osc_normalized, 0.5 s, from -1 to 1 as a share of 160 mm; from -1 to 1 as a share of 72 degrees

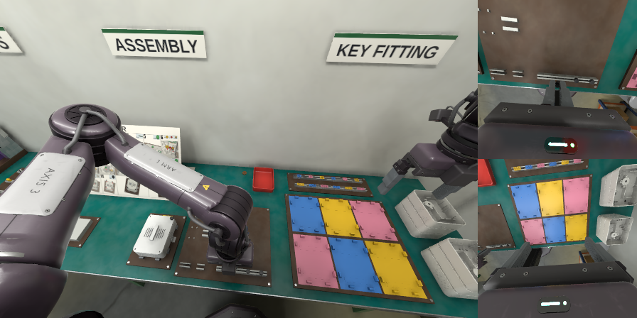R 413 -358 305, 0 0 -100, 0 -100 0, 110. L 282 43 68, 0 0 -100, 2 -100 0, 8. Base. Camera 136 6 648, 70 8 -71, 11 -99 0

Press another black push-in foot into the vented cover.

[0.000, 0.004, 0.001, 0.000, 0.000, 0.000, -1.00, 0.258, 0.653, 0.085, 0.000, 0.000, 0.000, 0.99, 0.000, 0.000, 0.000]
